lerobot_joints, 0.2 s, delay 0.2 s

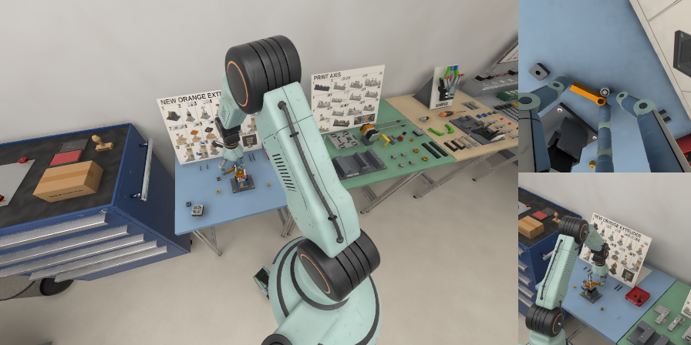R joints 7 36 102 1 35 84, 488 -66 18, 0 0 -100, -4 -100 0, 42, tips 0 -63 147, 10 6 146, -10 6 147. Torso joints 287. Base. Camera 28 164 678, 45 -36 -82, -63 -77 0
{"j1.pos": 7.4, "j2.pos": 36.1, "j3.pos": 101.9, "j4.pos": 1.4, "j5.pos": 34.7, "j6.pos": 83.6, "grip.pos": 30, "thumb_x.pos": 0.0, "thumb_y.pos": -63.3, "thumb_z.pos": 146.6, "index_x.pos": 10.3, "index_y.pos": 6.1, "index_z.pos": 146.4, "middle_x.pos": -10.3, "middle_y.pos": 6.1, "middle_z.pos": 146.5, "t1.pos": 287.1, "forward.pos": 0.0, "left.pos": 0.0, "turn_left.pos": 0.0}

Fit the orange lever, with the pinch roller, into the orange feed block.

{"j1.pos": 7.4, "j2.pos": 36.5, "j3.pos": 101.9, "j4.pos": 1.4, "j5.pos": 34.2, "j6.pos": 83.6, "grip.pos": 30, "thumb_x.pos": 0.0, "thumb_y.pos": -63.0, "thumb_z.pos": 146.5, "index_x.pos": 10.2, "index_y.pos": 6.1, "index_z.pos": 146.5, "middle_x.pos": -10.1, "middle_y.pos": 5.4, "middle_z.pos": 146.4, "t1.pos": 287.1, "forward.pos": -0.1, "left.pos": 0.1, "turn_left.pos": 0.0}
